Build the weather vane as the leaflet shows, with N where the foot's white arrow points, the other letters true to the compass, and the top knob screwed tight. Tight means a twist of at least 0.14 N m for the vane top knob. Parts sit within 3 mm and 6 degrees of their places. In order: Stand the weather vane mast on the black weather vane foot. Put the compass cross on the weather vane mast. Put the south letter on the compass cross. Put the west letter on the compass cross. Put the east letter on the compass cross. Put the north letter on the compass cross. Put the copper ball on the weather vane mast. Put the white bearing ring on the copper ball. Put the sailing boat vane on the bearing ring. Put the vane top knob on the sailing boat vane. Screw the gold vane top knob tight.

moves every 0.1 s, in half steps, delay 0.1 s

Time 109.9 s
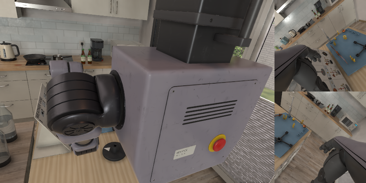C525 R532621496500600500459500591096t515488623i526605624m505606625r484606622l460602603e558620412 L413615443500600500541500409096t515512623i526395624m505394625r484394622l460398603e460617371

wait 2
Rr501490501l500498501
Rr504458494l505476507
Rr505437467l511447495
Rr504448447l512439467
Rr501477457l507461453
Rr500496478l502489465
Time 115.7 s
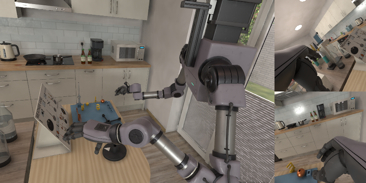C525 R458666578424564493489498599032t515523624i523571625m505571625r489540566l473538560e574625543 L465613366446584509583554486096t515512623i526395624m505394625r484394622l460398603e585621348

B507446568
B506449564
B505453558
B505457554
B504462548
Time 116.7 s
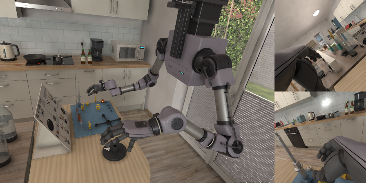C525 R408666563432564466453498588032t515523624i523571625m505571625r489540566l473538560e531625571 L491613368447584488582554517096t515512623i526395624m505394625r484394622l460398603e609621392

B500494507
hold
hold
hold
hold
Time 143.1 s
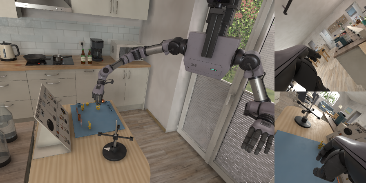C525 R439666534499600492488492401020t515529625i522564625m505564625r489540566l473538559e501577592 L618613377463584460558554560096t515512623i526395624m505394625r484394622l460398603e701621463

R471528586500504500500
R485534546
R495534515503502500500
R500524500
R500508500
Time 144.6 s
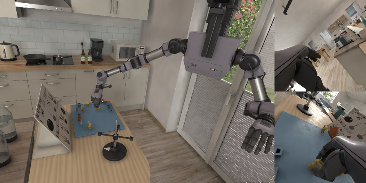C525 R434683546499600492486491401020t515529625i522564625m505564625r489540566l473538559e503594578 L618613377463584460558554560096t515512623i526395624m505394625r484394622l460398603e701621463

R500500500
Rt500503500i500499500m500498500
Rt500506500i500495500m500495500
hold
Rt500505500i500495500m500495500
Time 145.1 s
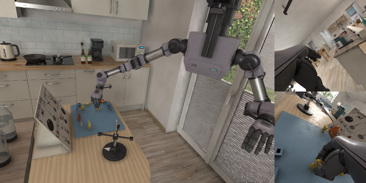C525 R434683546499600492486492401012t515534625i522561625m505561625r489540566l473538559e503594578 L618613377463584460558554560096t515512623i526395624m505394625r484394622l460398603e701621463

Rt500505500i500495500m500495500
Rt500505500i500495500m500495500
Rt500505500i500495500m500495500
Rt500500499i500499500m500497500
Rt501507497i500497498m500497498
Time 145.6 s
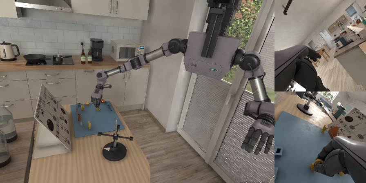C525 R434683546499600492486492401003t515537625i521556626m505555626r489540566l473538559e503594578 L618613377463584460558554560096t515512623i526395624m505394625r484394622l460398603e701621463

R500502500t501514494i500494497m500495496r500500497l500500498
R500498500t502520493i499491497m500494496
R500486500t502518494r500500497l500500497
R499472501t502516494i499491497m500493497r500500497
R499460501l500500498
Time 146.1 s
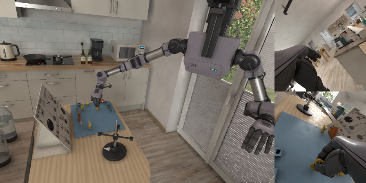C525 R434680546499600492486492401001t515540624i521556626m505555625r489540562l473538556e503592582 L618613377463584460558554560096t515512623i526395624m505394625r484394622l460398603e701621463

R500452500r500500497l500500498
R500456500
R500466500r500501497l500500498
R501480499
Rr500501498l500501498
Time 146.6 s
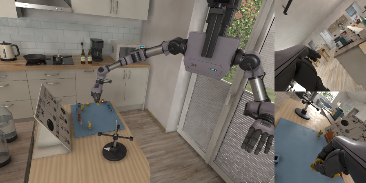C525 R434671546499600492486492401001t515540624i521556626m505555625r488541558l473538554e502583589 L618613377463584460558554560096t515512623i526395624m505394625r484394622l460398603e701621463

hold
Rr500501499l500501498
R501500499
R513492488500498497500
R531484472499494493500r500501499l500501499
R550474454501488489500
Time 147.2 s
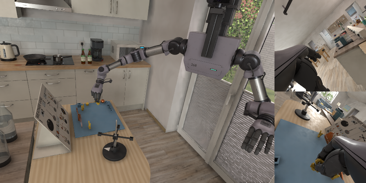C525 R436670544500600492487492401001t515540624i521556626m505555625r488542557l473539551e502580591 L618613377463584460558554560096t515512623i526395624m505394625r484394622l460398603e701621463

R566468439501486486500
R576466426499484484500
R585468415499482484500
R585476409501482486500
R582480406501484489500
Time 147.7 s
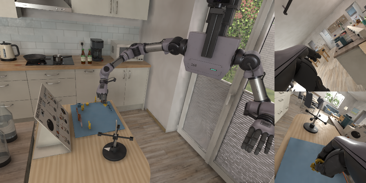C525 R455662526513599493500493400001t515540624i521556626m505555625r488543556l472540551e500571593 L618613377463584460558554560096t515512623i526395624m505394625r484394622l460398603e701621463

R579484403499484490500
R578482399500484492500
R574482394500486494500
R567480395500488497500
R563478394500490500500
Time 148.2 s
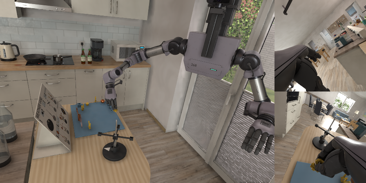C525 R476657500521598497513494401001t515540624i521556626m505555625r488543556l472540551e507593587 L618613377463584460558554560096t515512623i526395624m505394625r484394622l460398603e701621463

R560476391500492503500
R559474389500496506500
R555472388498498507500
R553468386498502510500
R550466386498506510500
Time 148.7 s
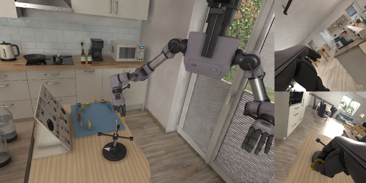C525 R492650471518598497518494402001t515540624i521556626m505555625r488543556l472540551e522620558 L618613377463584460558554560096t515512623i526395624m505394625r484394622l460398603e701621463

R549470388497510511500i499490496l500501500
R548478389495516513500
R546498399494520511500
R539520413492522510500
R524536446495516507500
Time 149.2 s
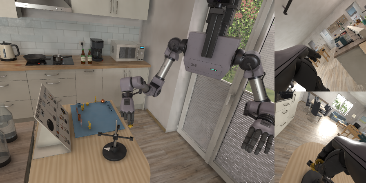C525 R504645442508599492506491401001t515539624i521555625m505555625r488543556l472540551e547629525 L618613377463584460558554560096t515512623i526395624m505394625r484394622l460398603e701621463

R510542478498508504500
R501530499
hold
R500502500
hold
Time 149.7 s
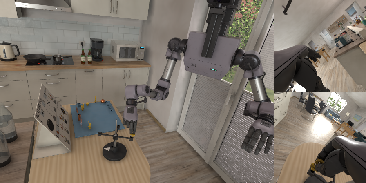C525 R506652437505599490500490401001t515539624i521555625m505555625r488543556l472540551e552629523 L618613377463584460558554560096t515512623i526395624m505394625r484394622l460398603e701621463

hold
R497504500500502503500
R496508501500504503500
R497512500500502503500
R497512500
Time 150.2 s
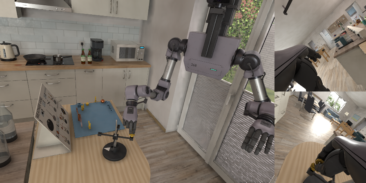C525 R505653437504599490499490401001t515539624i521555625m505555625r488543556l472540551e553630524 L618613377463584460558554560096t515512623i526395624m505394625r484394622l460398603e701621463

R500510500
R500510500
R500512500
R500512500
R501508501
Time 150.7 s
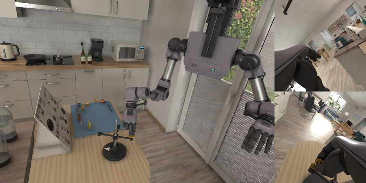C525 R505656437503599490499490401001t515539624i521555625m505555625r488543556l472540551e553630524 L618613377463584460558554560096t515512623i526395624m505394625r484394622l460398603e701621463

R500504500
hold
hold
Rt502515495
R500500500t501507498i500496499m500497499
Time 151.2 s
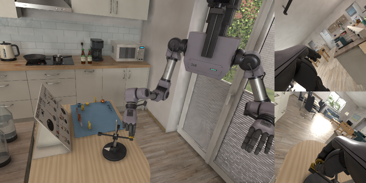C525 R505657437503599490499490401001t515539624i521555625m505555625r488543556l472540551e553630524 L618613377463584460558554560096t515512623i526395624m505394625r484394622l460398603e701621463

R500502500t500500499i500501500m500501500
Rt500500499
Rt500499500
Ri500501500m500501500
Rt500499500i500502500m500502500
Rt500496500i500505500m500505500r500500501l500500501
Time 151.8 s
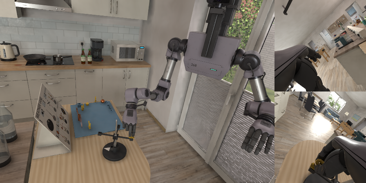C525 R505657437503599490499490401005t515537624i521557626m505557625r488543556l472540551e554630525 L618613377463584460558554560096t515512623i526395624m505394625r484394622l460398603e701621463

R497498500m500504500r500499505l500499504
R484486501t500496500l501497505
R470470509497502500500r500499505l501498506
R473452536484504501500r500499505
R486442567472508502500l500500503
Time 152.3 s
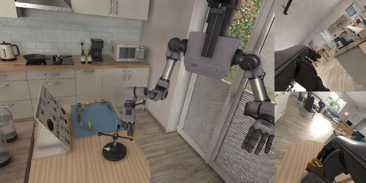C525 R501652438503599487498487401014t515533624i522562626m505561625r488542561l473538557e548630529 L618613377463584460558554560096t515512623i526395624m505394625r484394622l460398603e701621463

R488448597464516503500i500499500r500499504
R479456611463524504500r500499502
R453472605473532503500l500500501
R425486593486540502500
R402496579496544501500
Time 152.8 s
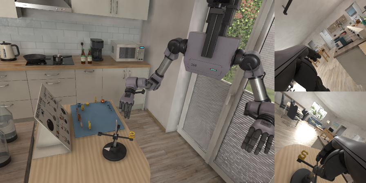C525 R493641463494592462479462410014t515532624i522561626m505561625r489540566l473538559e537623574 L618613377463584461559554560096t515512623i526395624m505394625r484394622l460398603e701621463

R396506570501542501500
R390520560506544500500
R389534550511542498500
R385550537516540494500
R384560527519538488500
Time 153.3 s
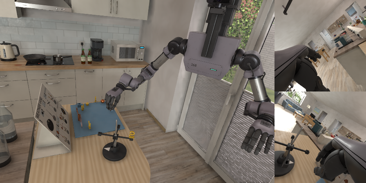C525 R464646479483594472447467422014t515532624i522561626m505561625r489540566l473538559e526615580 L618613377463584460558554560096t515512623i526395624m505394625r484394622l460398603e701621463

R389570518520536487500
R391576511521534484500
R403576507519528485500
R419572506515524487500
R452564503512516492500
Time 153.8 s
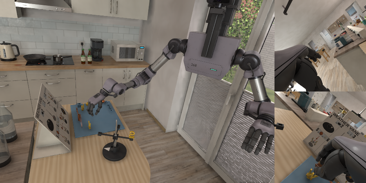C525 R437664483491599491424488437014t515532624i522561626m505561625r489540566l473538559e520618556 L618613377463584460558554560096t515512623i526395624m505394625r484394622l460398603e701621463

R480552502506508497500
R499530501
hold
hold
hold
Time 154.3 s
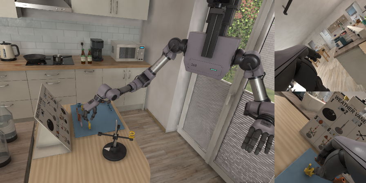C525 R433673484493600495420492441014t515532624i522561626m505561625r489540566l473538559e520619550 L618613377463584460558554560096t515512623i526395624m505394625r484394622l460398603e701621463

R500512500
R500524500
R500532500500498500500
R500536500
R500534500
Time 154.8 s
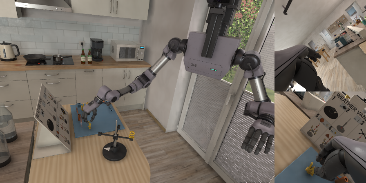C525 R433678484493600495420492440014t515532624i522561626m505561625r489540566l473538559e521620547 L618613377463584460558554560096t515512623i526395624m505394625r484394622l460398603e701621463

R500528500
R499516499
R500506500
hold
Rt500501500i500497500m500498500
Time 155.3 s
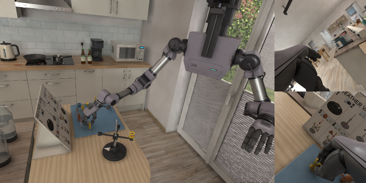C525 R433683484493600495420492440014t515532624i522561626m505561625r489540566l473538559e521620545 L618613377463584460558554560096t515512623i526395624m505394625r484394622l460398603e701621463

Rt500504500i499494500m500495500
hold
Rt500504500i499494499m500495500
Rt500504500i499494499m500495500
Rt500499500m500495500
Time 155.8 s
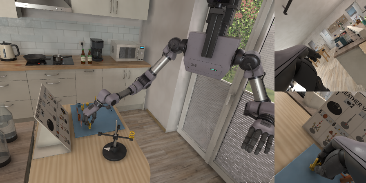C525 R433683484493600495420492440004t515536624i521555625m505556625r489540566l473538559e521620545 L618613377463584460558554560096t515512623i526395624m505394625r484394622l460398603e701621463

Rt501503499i500499499m500499499
Rt501510496i500497498m500497497r500500498l500500498
Rt502518494i500495498m500496497r500500497
Rt502518494i499492497m500494497l500500497
R500498500t502515495r500500497
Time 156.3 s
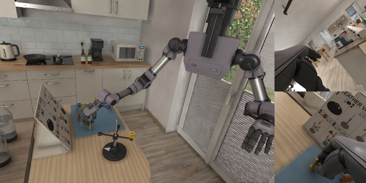C525 R433683484493600495420492440001t515538623i521555625m505554625r489540564l473538558e521620545 L618613377463584460558554560096t515512623i526395624m505394625r484394622l460398603e701621463

R500486500i499490496m500493497r500500497l500500498
R500472500l500500498
R499458499r500500497l500500498
R500452500
R499456501r500501497l500501498
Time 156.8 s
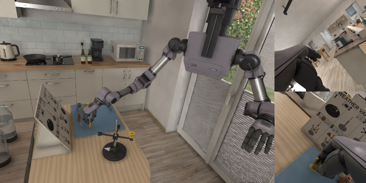C525 R433676484493600495420491440001t515538624i521554625m505554625r489540560l473538555e520619549 L618613377463584460558554560096t515512623i526395624m505394625r484394622l460398603e701621463

R500468500
R499480499
Rt501514495r500501499l500501498
hold
hold
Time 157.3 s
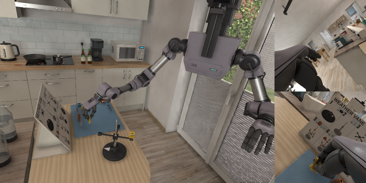C525 R433670484493600495420491440001t515538624i521554625m505554625r488542557l472539552e519619551 L618613377463584460558554560096t515512623i526395624m505394625r484394622l460398603e701621463

R502494479500504500500r500501499l500501499
R504488453500510500500
R503482424500514500500
R504476404499518501500
R509470389499522501500
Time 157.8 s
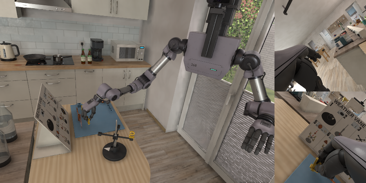C525 R433668473493600495416492446001t515538624i521554625m505554625r488543556l472540551e521619535 L618613377463584460558554560096t515512623i526395624m505394625r484394622l460398603e701621463

R518470383499524501500
R529468384500526503500
R543466384500528503500
R559464392499528501500
R569466404499526501500
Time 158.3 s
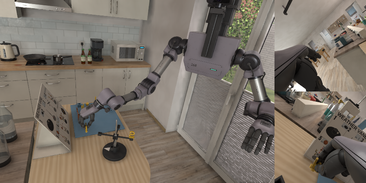C525 R441659443491599496406490468001t515538624i521554625m505554625r488543556l472540551e529613506 L618613377463584460558554560096t515512623i526395624m505394625r484394622l460398603e701621463

R583466413500526503500
R594466422500526503500
R605466434499526501500
R606472447500524500500
R603478455500522500500
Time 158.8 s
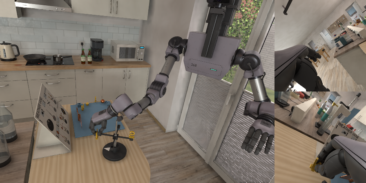C525 R464650422488599497401488491001t515538624i521554625m505554625r488543556l472540551e545609490 L618613377463584460558554560096t515512623i526395624m505394625r484394622l460398603e701621463

R590488462500518500500
R556508476500512500500
R523526490
R504522499
R501510501
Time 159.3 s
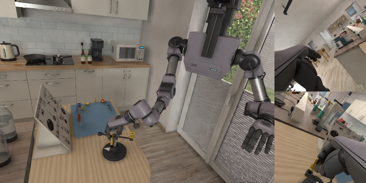C525 R480651416487599498401487502001t515538624i521554625m505554625r488543556l472540551e553608486 L618613377463584460558554560096t515512623i526395624m505394625r484394622l460398603e701621463

hold
hold
hold
R500504500501500501500
R500508500500502503500
R501512501
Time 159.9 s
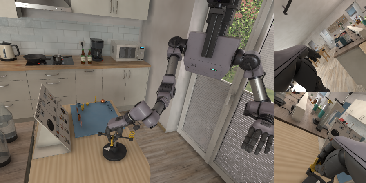C525 R480652416487599499401487502001t515538624i521554625m505554625r488543556l472540551e553608486 L618613377463584460558554560096t515512623i526395624m505394625r484394622l460398603e701621463

R501512501
R500512500
R499510499
R500510500
R500510500
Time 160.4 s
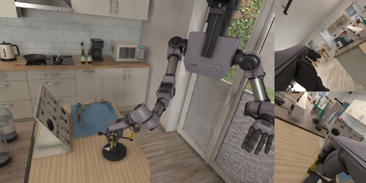C525 R480655416486599498401486503001t515538624i521554625m505554625r488543556l472540551e553608486 L618613377463584460558554560096t515512623i526395624m505394625r484394622l460398603e701621463

R500508500
hold
hold
Rt501511496i499491496m500495497
R500502500t501504499i500497499m500498499
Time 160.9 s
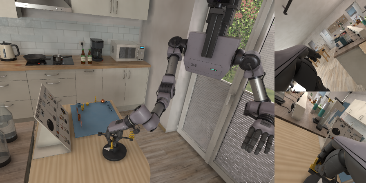C525 R481656416486599498401486503001t515538624i521554625m505554625r488543556l472540551e553608486 L618613377463584460558554560096t515512623i526395624m505394625r484394622l460398603e701621463

Rt500499500i500501500m500501500
hold
Ri500501500m500501500
Rt500500499i500501500m500501500
Rt500498500i500503500m500503500
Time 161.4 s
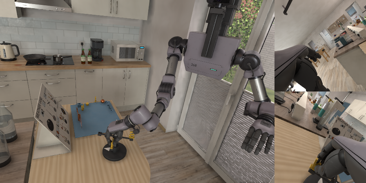C525 R481656416486599498401486503004t515536624i521556625m505555625r488543556l472540551e553608486 L618613377463584460558554560096t515512623i526395624m505394625r484394622l460398603e701621463

R500496500t500496500i500504500m500504500
R503478500i500504500m500504500r500500501l500500501
R501456501t500498500r500499505l500499504
R476436503t500496500i500505500m500505500r500497506l501497505
R441426510503498500500r500497507l501498506
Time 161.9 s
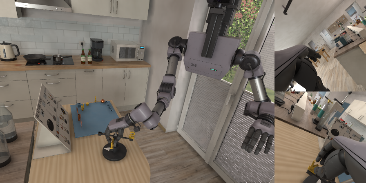C525 R481652416486599498401486503012t515532624i522560625m505560625r488542557l472540552e554608486 L618613377463584460558554560096t515512623i526395624m505394625r484394622l460398603e701621463

R412432531506498500500r500499505
R404450555506498497500r500500504l500500503
R413470585507496496500l500500502
R427484607509496498500
R443496622509496498500
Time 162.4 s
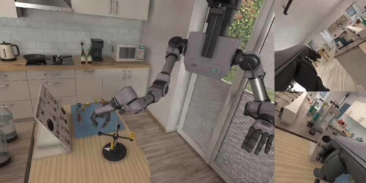C525 R458636430488599503401488500020t515529624i522564625m505564625r489540566l473538559e538609493 L618613377463584460558554560096t515512623i526395624m505394625r484394622l460398603e701621463

R452500625507496499500
R453500627509496498500
R453500627510498499500
R452500625510498499500
R452500625509496498500
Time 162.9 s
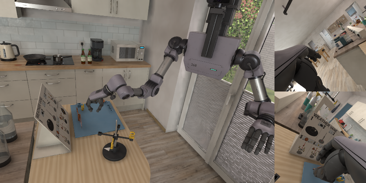C525 R445636463489599510401489496020t515529624i522564625m505564625r489540566l473538559e528619518 L618613377463584460558554560096t515512623i526395624m505394625r484394622l460398603e701621463

R452500625509496498500
R453500627509498498500
R456504627509498498500
R459510627509496498500
R463520626509496498500
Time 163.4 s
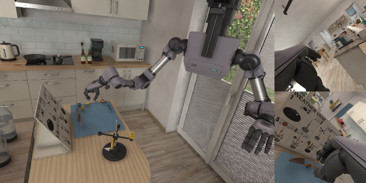C525 R433637497491598517401492492020t515529624i522564625m505564625r489540566l473538559e515615552 L618613377463584461558554560096t515512623i526395624m505394625r484394622l460398603e701621463

R469528626507498499500
R474538626507498499500
R482546622507498499500
R485554622507496499500
R486556624507496499500
